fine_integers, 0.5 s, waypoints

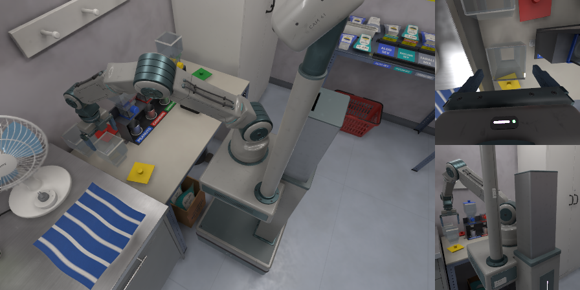R 599 242 166, 0 0 -100, -1 -100 0, 110. Base. Camera -95 572 940, 27 -53 -80, -89 -46 0
59898,24151,16583,31407,-206,34,11000,0,0,0

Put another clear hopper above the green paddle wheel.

60196,24206,12478,31407,-204,49,11000,3,0,0
